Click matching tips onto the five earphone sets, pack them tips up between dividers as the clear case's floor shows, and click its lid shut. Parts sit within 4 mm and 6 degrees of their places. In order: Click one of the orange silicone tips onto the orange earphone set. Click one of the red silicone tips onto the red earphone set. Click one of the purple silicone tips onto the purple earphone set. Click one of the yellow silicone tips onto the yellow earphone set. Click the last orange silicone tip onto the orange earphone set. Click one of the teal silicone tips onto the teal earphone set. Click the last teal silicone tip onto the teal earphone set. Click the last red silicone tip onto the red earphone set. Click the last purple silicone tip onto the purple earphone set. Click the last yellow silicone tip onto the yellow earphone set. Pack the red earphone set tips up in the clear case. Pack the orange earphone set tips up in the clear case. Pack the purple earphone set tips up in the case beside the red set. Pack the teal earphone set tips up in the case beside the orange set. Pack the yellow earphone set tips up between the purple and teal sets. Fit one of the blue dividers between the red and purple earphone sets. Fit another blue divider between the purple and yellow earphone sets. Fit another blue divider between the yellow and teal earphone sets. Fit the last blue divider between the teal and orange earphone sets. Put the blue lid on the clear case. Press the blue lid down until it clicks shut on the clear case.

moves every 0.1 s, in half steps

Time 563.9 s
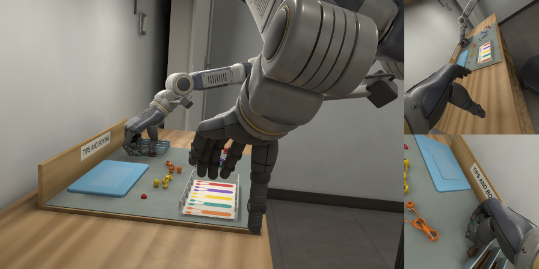C512 R462574506496600498415496447001t518534606i519556608m506544571r490541563l479540556e552510561 L515543363494598519529520407096t515512623i521394624m504394625r487393622l472396602e516469394

hold
R523488495e508488510
R547478489e522476524
R578472484500498500500e536474533
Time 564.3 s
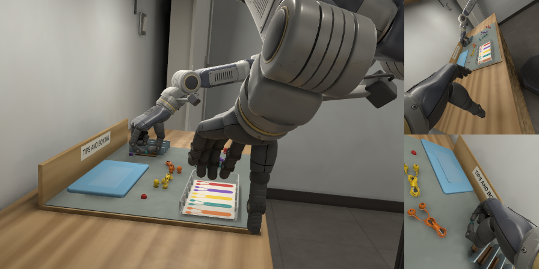C512 R469572504496600498415496447001t518534606i519556608m506544571r490541563l479540556e554508563 L515544363494598519529520407096t515512623i521394624m504394625r487393622l472396602e516469394

R603472477500496498500e550472540
R615484474500496498500e553482535
R615496474502496498500e554494531
R601502475e546502522
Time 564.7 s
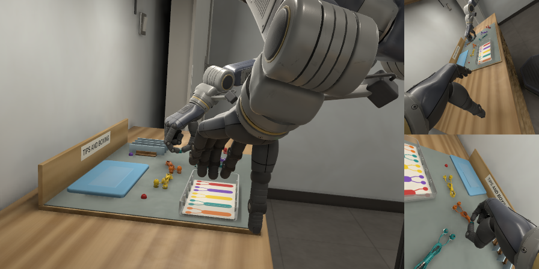C512 R493569499497600499417497445001t518534606i519556608m506544571r490541563l479540556e566504572 L515543363494598519529520407096t515512623i521394624m504394625r487393622l472396602e516469394

R583506479500498498500e538508516
R556510485
R533510493500498498500
R518506496
